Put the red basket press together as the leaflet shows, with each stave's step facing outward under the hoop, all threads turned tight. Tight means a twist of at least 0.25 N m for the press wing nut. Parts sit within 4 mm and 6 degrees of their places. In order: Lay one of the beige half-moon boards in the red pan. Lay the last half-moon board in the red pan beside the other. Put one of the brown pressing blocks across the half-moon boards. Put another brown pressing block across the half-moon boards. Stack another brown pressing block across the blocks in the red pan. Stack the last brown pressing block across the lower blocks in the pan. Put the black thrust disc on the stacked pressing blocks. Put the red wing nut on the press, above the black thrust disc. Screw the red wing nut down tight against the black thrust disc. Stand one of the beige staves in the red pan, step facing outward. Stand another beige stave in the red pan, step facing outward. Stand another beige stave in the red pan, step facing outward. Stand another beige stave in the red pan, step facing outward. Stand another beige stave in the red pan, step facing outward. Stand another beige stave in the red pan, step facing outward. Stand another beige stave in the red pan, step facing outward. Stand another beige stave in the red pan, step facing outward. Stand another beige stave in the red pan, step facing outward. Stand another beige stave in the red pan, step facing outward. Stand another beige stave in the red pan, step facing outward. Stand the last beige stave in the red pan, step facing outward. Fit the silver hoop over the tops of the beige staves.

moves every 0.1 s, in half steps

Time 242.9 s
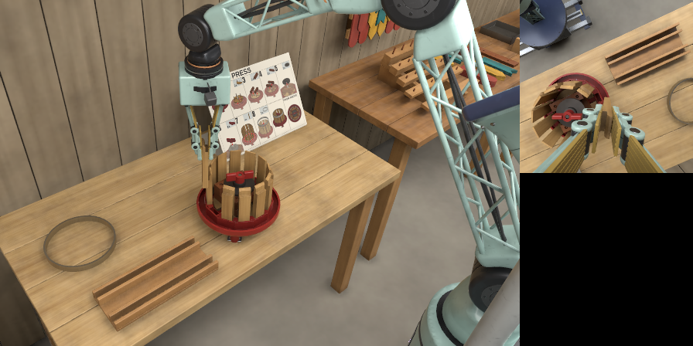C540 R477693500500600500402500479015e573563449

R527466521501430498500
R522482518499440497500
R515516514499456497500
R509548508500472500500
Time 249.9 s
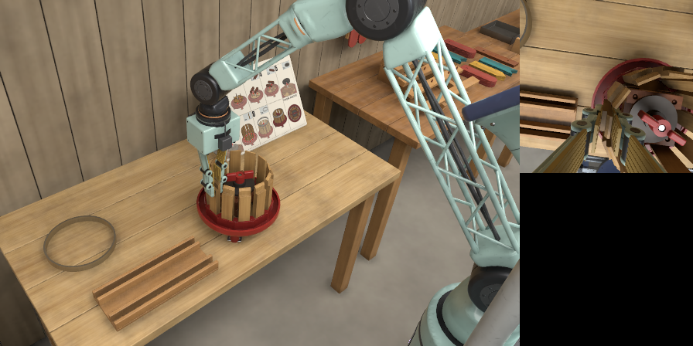C540 R481731505500600500576500565021e562574459

hold
hold
hold
R500492500
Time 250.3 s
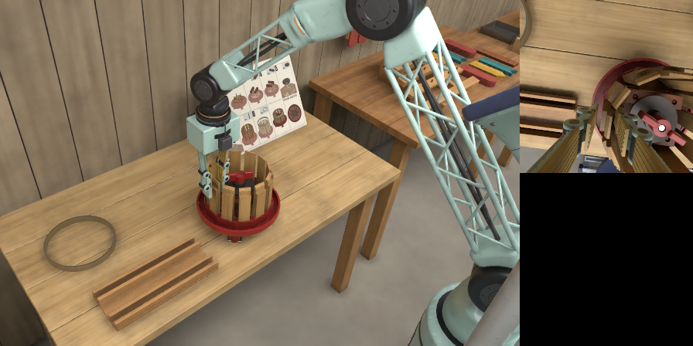C540 R481731505500600500576500565032e562574459

R500474500
R500452500
R500430500
R500426500
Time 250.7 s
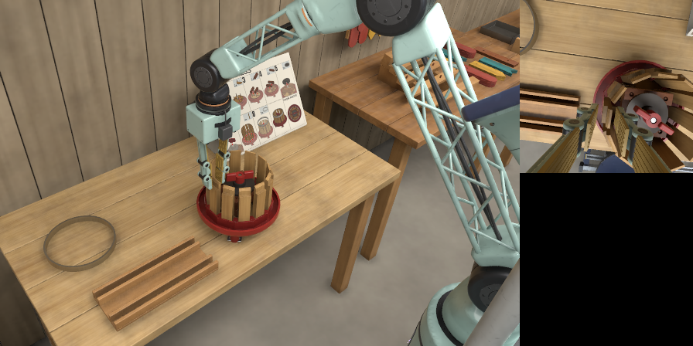C540 R481720505500600500576500565032e566570457

R500442500
R500470500
R500490500
hold
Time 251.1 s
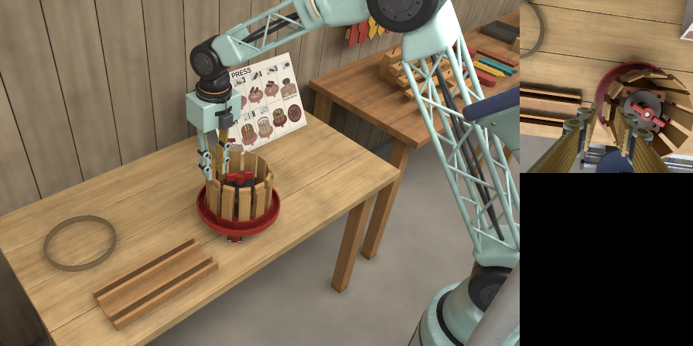C540 R481714505500600500576500565032e569568455

hold
hold
B500502500
B500511500
B500526500
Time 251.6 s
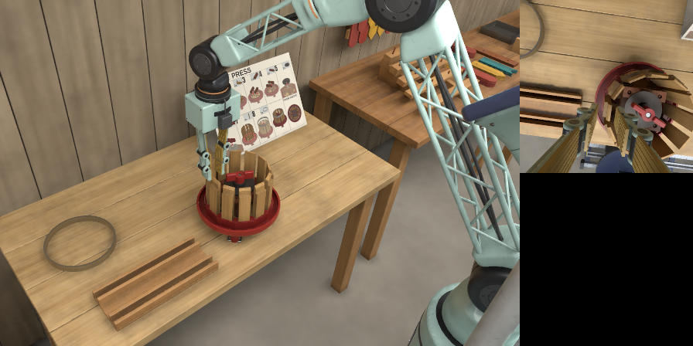C540 R480714504500600500576500565032e568568454

B501540500
B501548500
B500547500
B499539500
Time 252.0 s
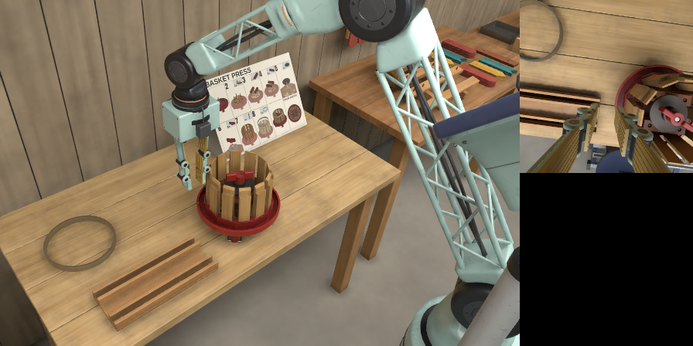C540 R467714492500600500576500565032e554568442

B500524500
hold
hold
hold
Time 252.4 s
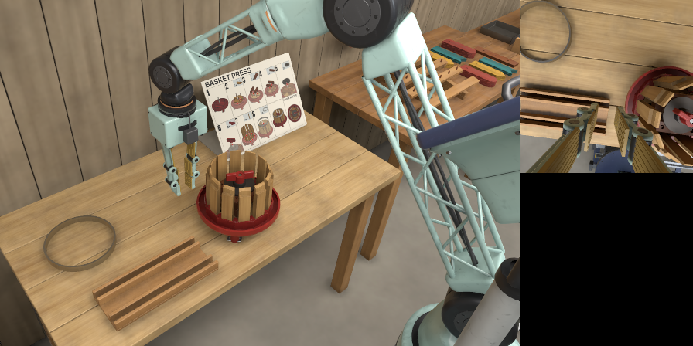C540 R462714488501600500576499565032e549568438

hold
hold
hold
R481508505500496500494
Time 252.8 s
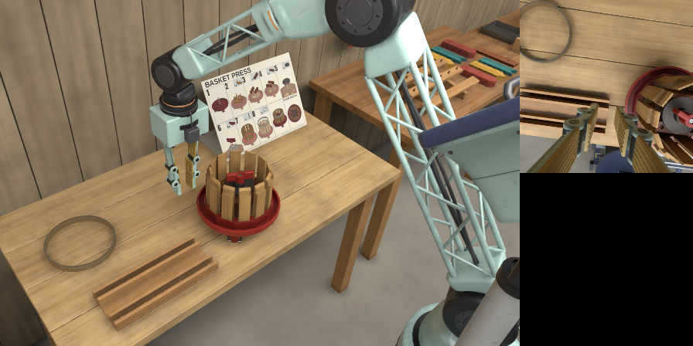C540 R462714488500600500576500566032e550568438

R459516510500488500500
R426536519500480500500
R404550524500474500500
R386564527500470500500
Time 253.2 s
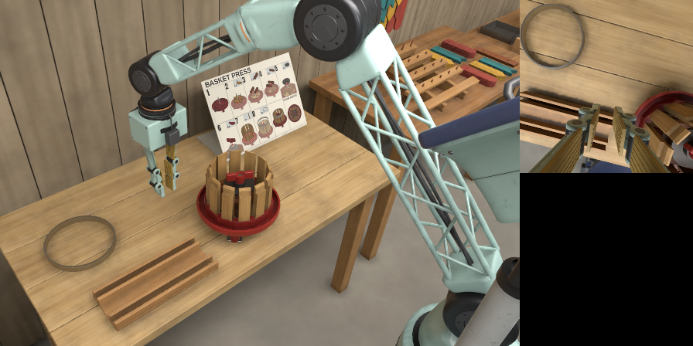C540 R446722492501600499565500576026e538577443

R385568529502468501500
R385570529502468504500
R385572529501470505500
R385574529501470505500
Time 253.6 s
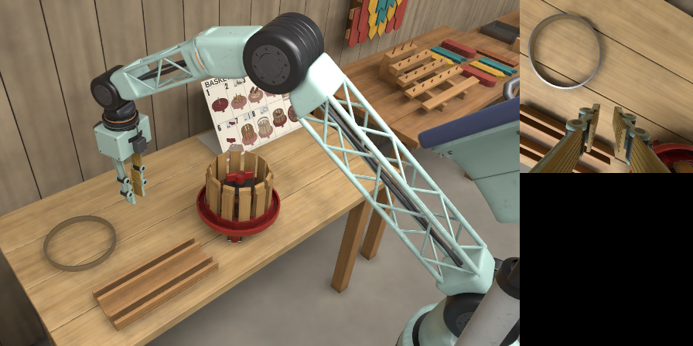C540 R422736498503600499546500589026e518598450

R386574527501470505500
R390572528503470507500
R395572528503472507500
R404566524503474507500
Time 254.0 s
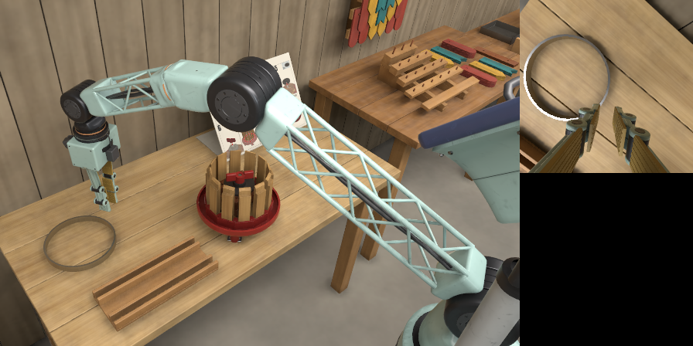C540 R400750504502600499527500596026e501624455

R412564522501476505500
R435548515501482505500
R458532512503490507500
R478514506503496507500
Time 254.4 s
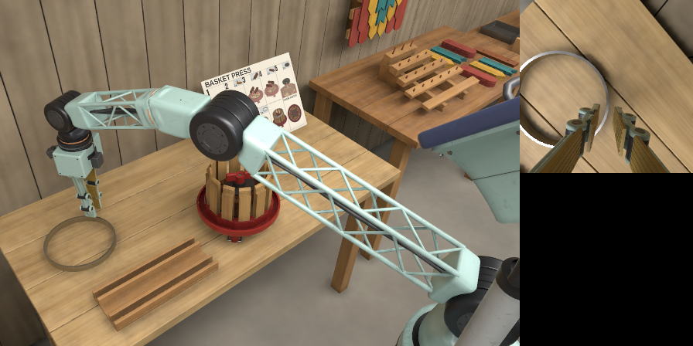C540 R389759506502600500516500599026e491645458

hold
hold
hold
hold
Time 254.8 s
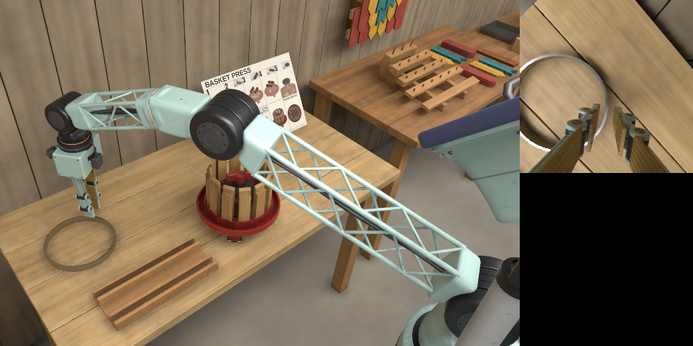C540 R388759507500600500516500599026e491645458

hold
R502500501
hold
R502500501
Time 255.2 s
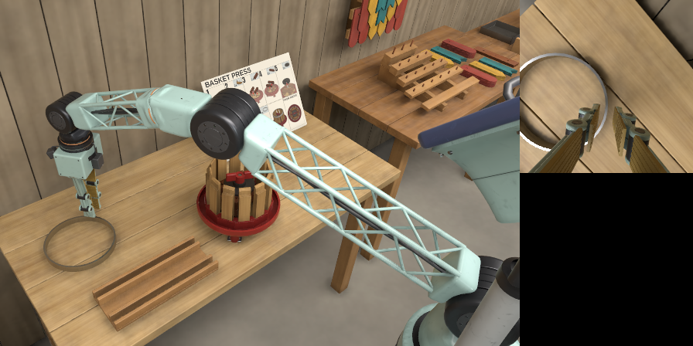C540 R388759507500600500516500599026e492644458

hold
hold
R500520500
R500540500500498500500
R500550500
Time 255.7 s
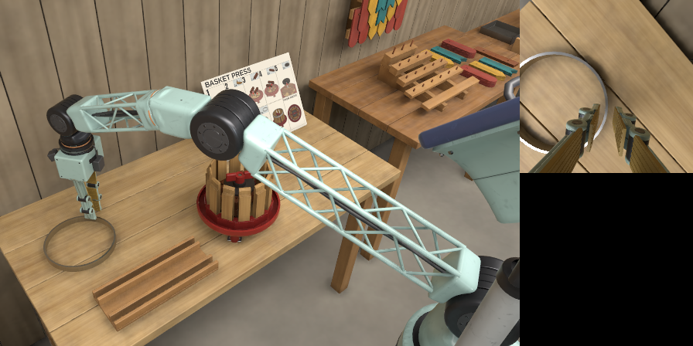C540 R388763507500600500515500599026e491646458

R500540500
R500522500
hold
hold
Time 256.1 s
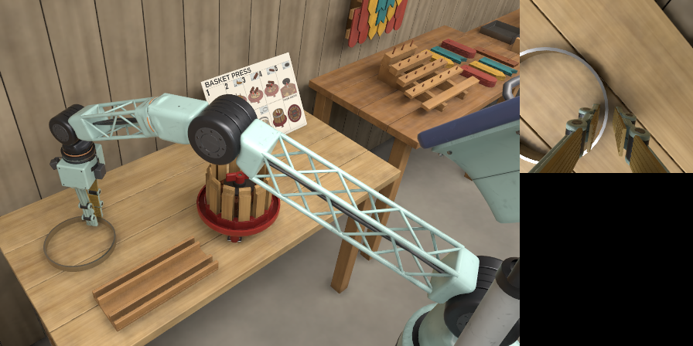C540 R389769507500600500515500599026e490648459

R500498500500500500474
hold
hold
hold
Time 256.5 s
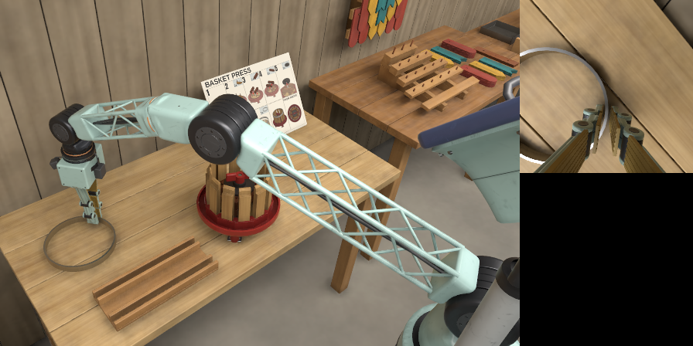C540 R389769507500600500515500599006e490648459

hold
hold
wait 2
R499484497510500499500
R500464493521500496500
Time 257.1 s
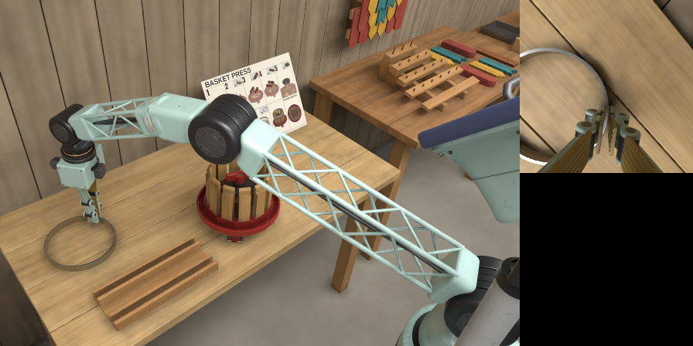C540 R388768507500600502515498599005e490647458

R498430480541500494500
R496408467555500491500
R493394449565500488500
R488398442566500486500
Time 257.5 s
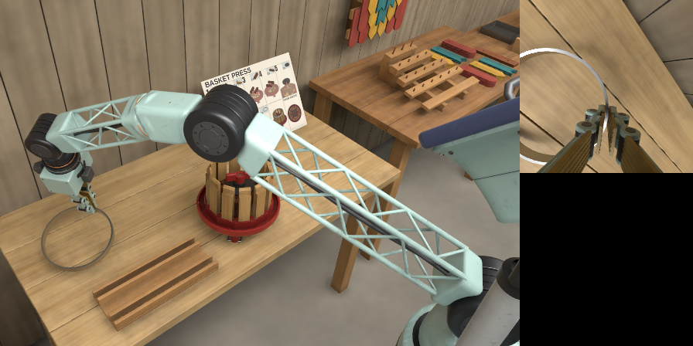C540 R388752501504594535515465592005e490631438

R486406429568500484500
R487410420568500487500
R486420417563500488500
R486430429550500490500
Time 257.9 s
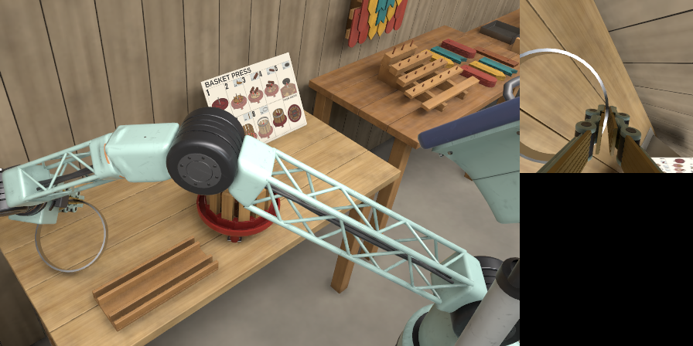C540 R385734486510568573510427567007e485629411

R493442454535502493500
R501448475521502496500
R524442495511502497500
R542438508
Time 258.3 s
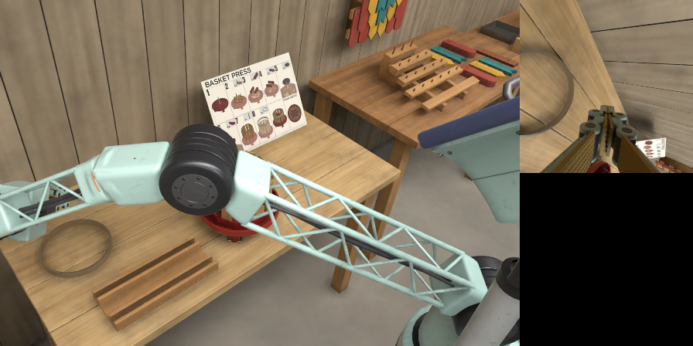C540 R386722480512555583508416554000e484629403

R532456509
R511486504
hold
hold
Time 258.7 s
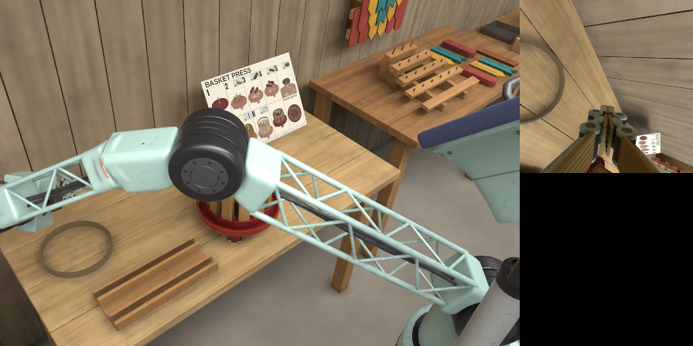C540 R390717481512554583508416554000e488623403

hold
hold
R499506509489500503526
R499518518475500504500
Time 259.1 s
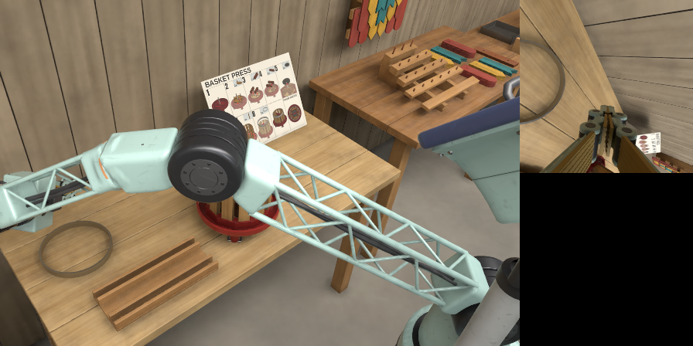C540 R390717481512556582508417555000e488623404

R497542536455500506500
R494570545438500510500
R493588554430500512500
R491596550429500514500
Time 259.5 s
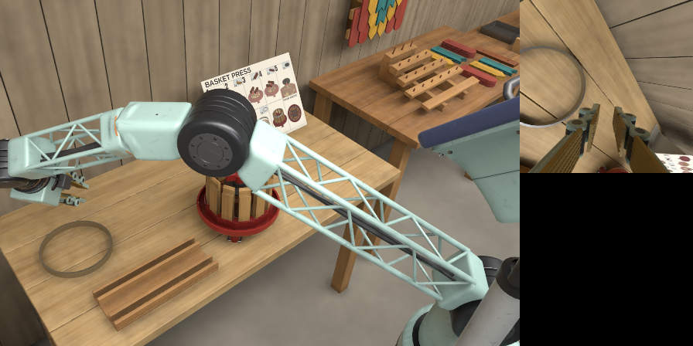C540 R390730490510582557512443581026e490622420

R490604548431500515500
R493606547434500514500
R493594540442498512500
R492582533453498512500
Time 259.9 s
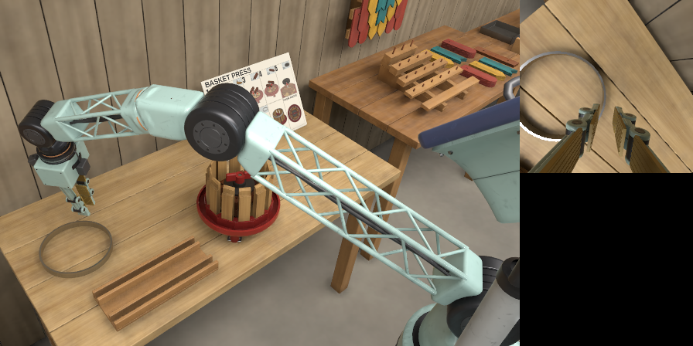C540 R388750498504599517515483597026e490635445

R497558521469500509500
R499536513480500507500
R499516506488500504500
hold
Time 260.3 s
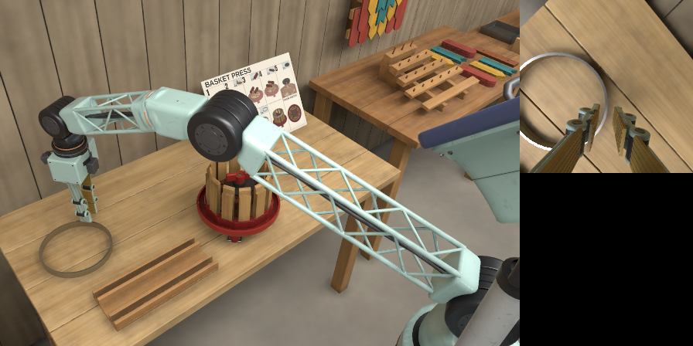C540 R387759501501600500515500599026e491643455

R500500500
hold
hold
hold
hold
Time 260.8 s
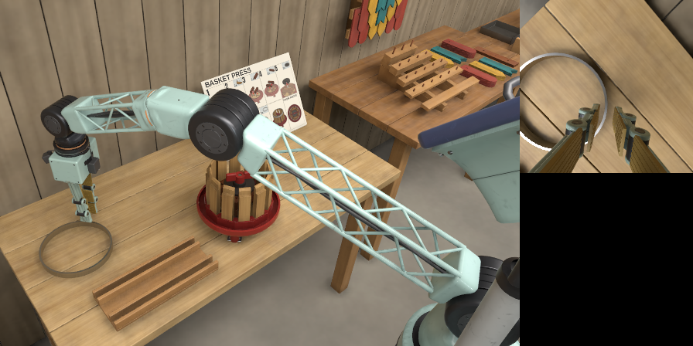C540 R387759502500600500516500599026e491643455

R498502499
hold
hold
hold
R503520499
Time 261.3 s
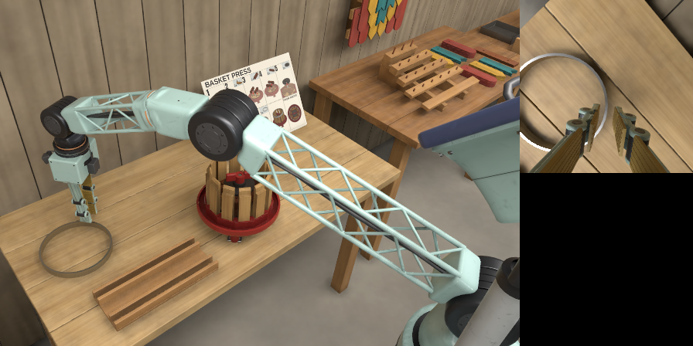C540 R387759501500600500516500599026e491643455

R503540499
R503548499
R500538500
R500520500
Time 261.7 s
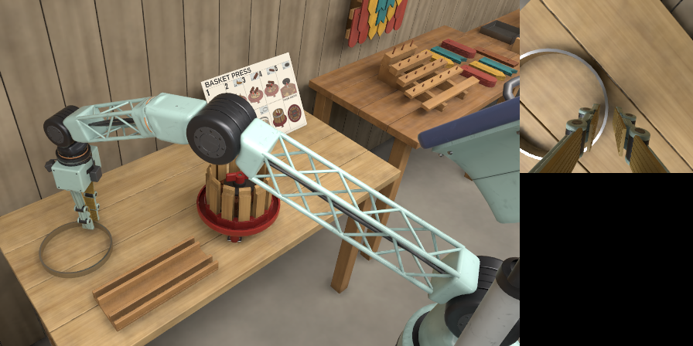C540 R387767501500600500516500599026e490646456

hold
hold
R500498500500500500474
hold
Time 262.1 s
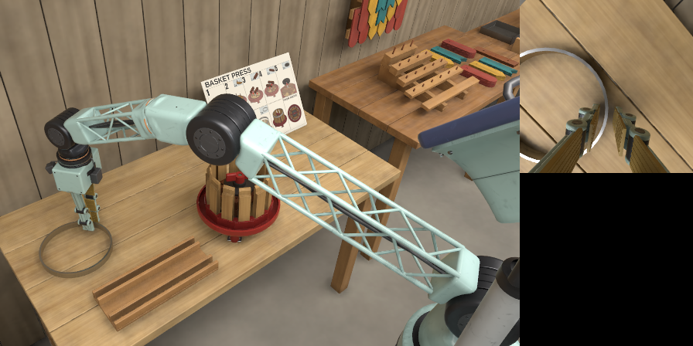C540 R387768501500600500516500599026e490646456

hold
hold
hold
hold
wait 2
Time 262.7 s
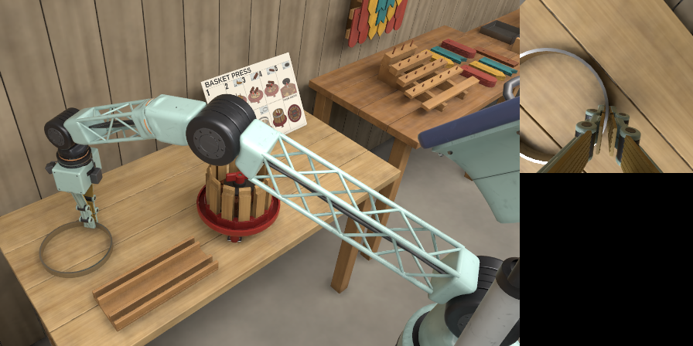C540 R387768501500600500516500599005e490647456

R499484497510500499500
R498464492523500497500
R496428479542498492500
R494404466557498490500
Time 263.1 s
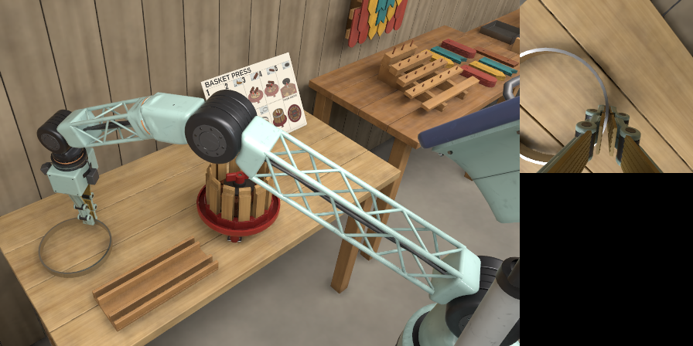C540 R387762500502599514516486598005e490639448

R493392449565500488500
R489396440568500487500
R486406429568500484500
R485410419567500486500
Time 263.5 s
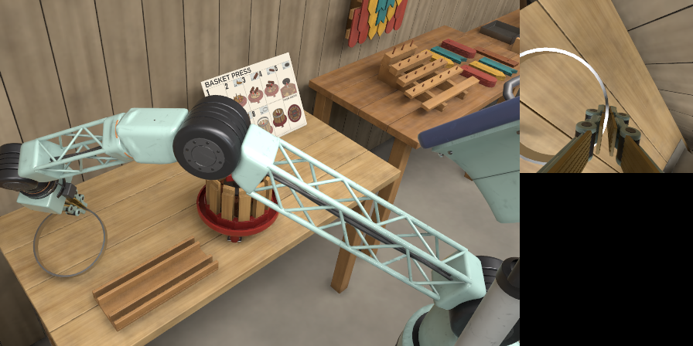C540 R386742489508582556513443581005e486629420

R485420419560500489500
R486432429552500491500
R493442454532502493500
R503444476516502496500
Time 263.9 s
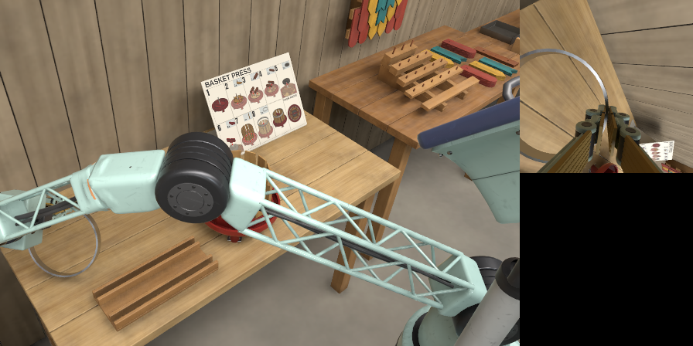C540 R383728475512556582508417556006e482634400

R525434501
R550426514
R580428526
R597438532
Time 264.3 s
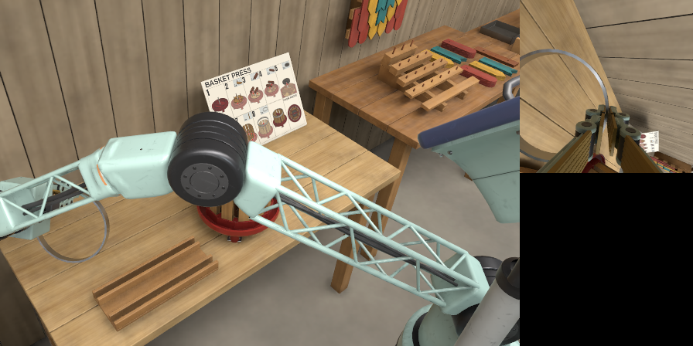C540 R392714477511553584508415553006e490619400

R607448538
R609450539
R610450538
R610448538497506498500
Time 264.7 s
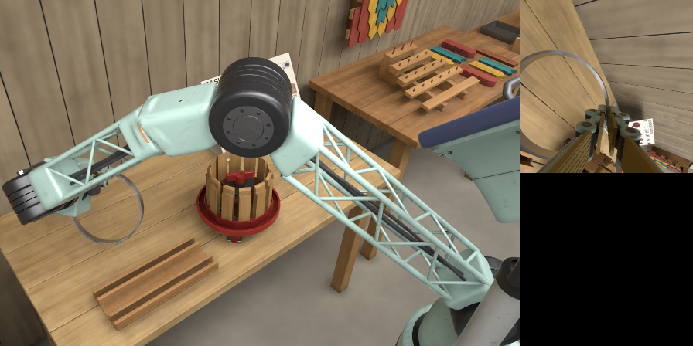C540 R415705485511554584508416553006e506597405

R609448539
R609450539
R609450539497506498500
R609450539497504498500
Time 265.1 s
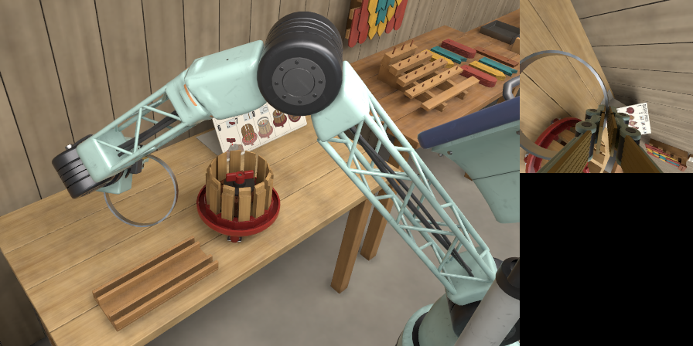C540 R435696492511554583508416554006e523580409

R607450538497504498500
R609450539497504498500
R607450538
R609450539497504498500
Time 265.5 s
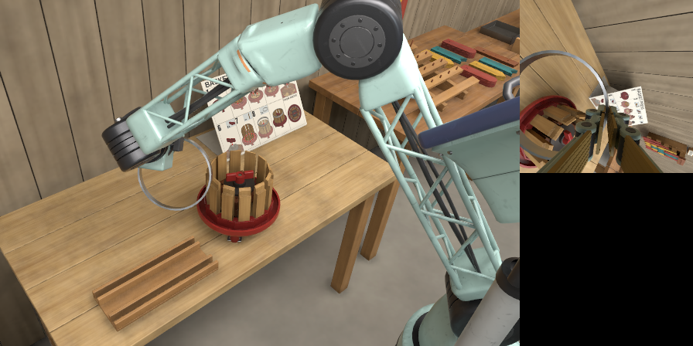C540 R460685501511556582508417555006e542566412

R610452538
R609452539
R606452537
R603454538498504499500
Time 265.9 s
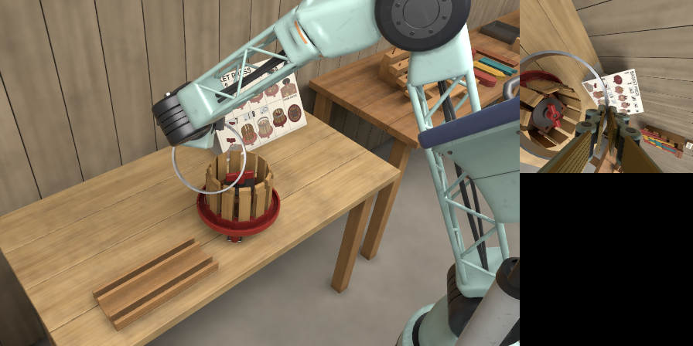C540 R482676509511556582508417556006e563555413

R588474532
R571496526
R544516517499504497500
R523524509
